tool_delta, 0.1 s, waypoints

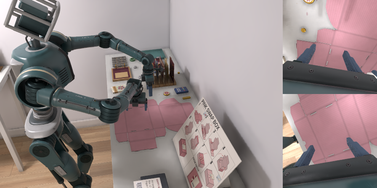R -79 914 1205, -1 95 31, 100 3 -4, 95. L -1 922 1389, 1 100 -7, 14 -7 -99, 80. Base. Camera 1027, -3 56 83, 100 6 0

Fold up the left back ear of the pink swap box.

R503511525503503483500 L499489524499501499500 B500500500
